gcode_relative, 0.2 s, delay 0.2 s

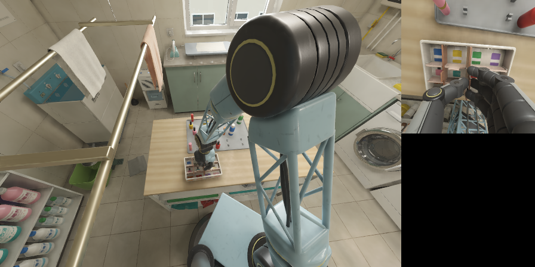R 314 405 83, -1 1 -100, 65 -76 -1, 0, tips 0 -10 175, 30 6 176, 0 12 179, -30 5 176. Base. Head 31 53. Camera 3 242 874, 51 31 -80, 51 -86 0

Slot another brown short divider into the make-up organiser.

G91 G1 X-2.2 Y2.8 Z-3.2 A-2.6 B-2.2 C0.0 S0.0
